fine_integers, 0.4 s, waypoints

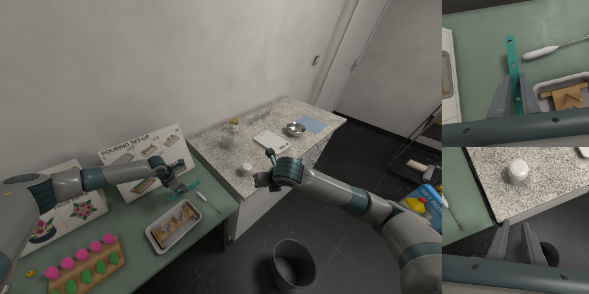R 537 -227 1049, 46 2 -89, 2 -100 -1, 24. L 645 132 908, 19 -29 -94, -84 -54 0, 17. Base. Head -6 41. Camera 141 -10 1637, 75 -7 -66, -10 -100 0
53700,-22728,104867,-30409,-256,-7338,2365,64494,13158,90798,25799,-14080,4602,1681,0,0,0,-1000,7199

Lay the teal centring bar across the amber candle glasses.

53613,-22659,104932,-30408,-253,-7347,2366,50593,16715,97705,26503,-13017,4659,0,5,-1,-2,-1000,7205
